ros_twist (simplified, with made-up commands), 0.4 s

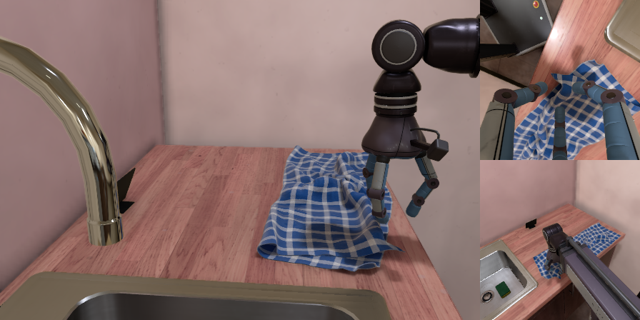R 280 -379 80, -3 4 -100, 63 -78 -5, 44, tips 0 -30 147, 26 15 146, -26 15 147. Camera 896 -37 369, -63 -71 -30, -75 66 -1

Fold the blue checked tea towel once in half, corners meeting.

twist: {linear: {x: 0.000, y: 0.000, z: -0.053}, angular: {x: 0.00, y: 0.00, z: 0.00}}
gripper: {position: 0.045}
thumb: {thumb_x: 0.000, thumb_y: 0.000, thumb_z: 0.000}
index: {index_x: 0.000, index_y: 0.000, index_z: 0.000}
middle: {middle_x: 0.000, middle_y: 0.000, middle_z: 0.000}
